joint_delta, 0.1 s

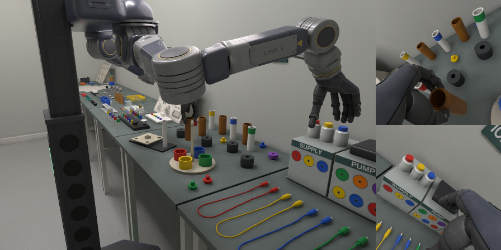R joints 91 81 -73 74 88 -69 -21, 451 -572 1063, 0 0 -100, 100 0 0, 96, tips 15 -12 123, 21 106 124, 4 106 125, -13 107 122, -28 104 102. L joints 20 62 -100 113 25 -103 104, 399 35 929, 0 0 -100, -97 -24 0, 34, tips 15 -23 124, 24 -72 125, 6 -72 125, -10 -41 58, -21 -40 53. Torso joints 632. Base. Camera -180 -942 1245, 48 83 -29, 86 -51 -1

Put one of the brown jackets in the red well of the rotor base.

R500499500500500500500500 L415506542524524418539485t502477494i498513498m500511497r499499498l500500500
